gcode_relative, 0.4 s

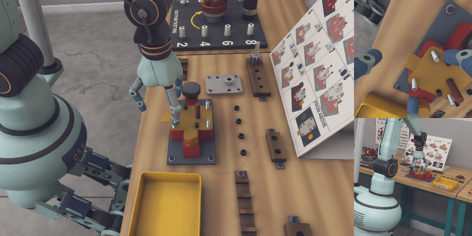R 329 -2 909, 0 1 -100, 99 12 0, 89, tips 0 -53 146, 45 26 146, -46 27 147. Base. Camera 467 -460 1359, -16 67 -72, 98 17 -7

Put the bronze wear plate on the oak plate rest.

G91 G1 X0.7 Y-0.2 Z-27.3 A0.0 B0.0 C0.5 S89.8
